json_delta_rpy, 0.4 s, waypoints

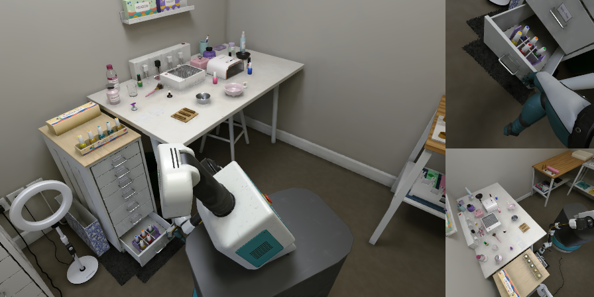R 213 -471 134, -18 23 -96, 59 -75 -30, 96, tips 15 -16 121, 21 110 122, 4 108 124, -12 111 120, -31 111 98. Base. Camera 349 398 1456, -33 -71 -62, -91 41 1

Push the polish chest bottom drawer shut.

{"arm": {"position": {"x": -0.8, "y": 7.0, "z": 0.6}, "rotation": {"roll": 0.1, "pitch": 0.2, "yaw": -0.1}, "thumb": {"thumb_x": 0.0, "thumb_y": -0.1, "thumb_z": -0.1}, "index": {"index_x": 0.0, "index_y": 0.5, "index_z": -0.6}, "middle": {"middle_x": -2.9, "middle_y": 7.6, "middle_z": -2.2}, "ring": {"ring_x": 0.0, "ring_y": 0.0, "ring_z": -0.1}, "little": {"little_x": 3.0, "little_y": -3.0, "little_z": 2.0}}, "base": {"forward": 0.5, "left": -6.2, "turn_left": 0.0}}
